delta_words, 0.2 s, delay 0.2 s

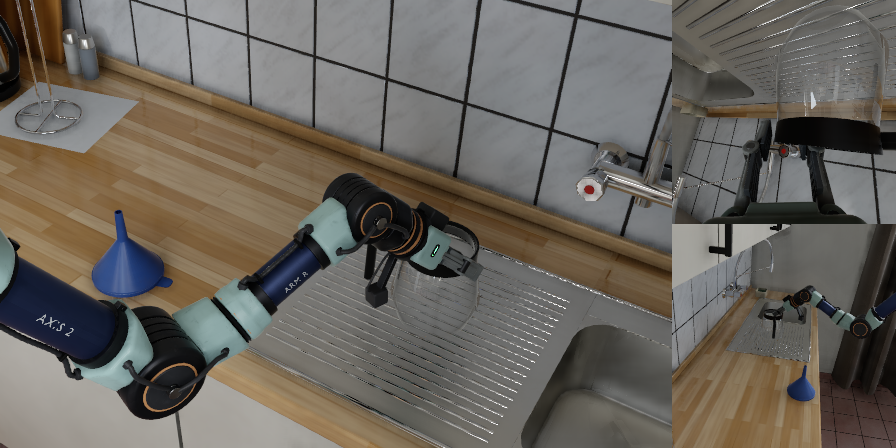R 200 753 889, 66 66 35, -57 15 81, 32. Base. Camera 886, 2 61 79, 100 -3 0

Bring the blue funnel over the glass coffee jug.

R left 3 up 5 near 1
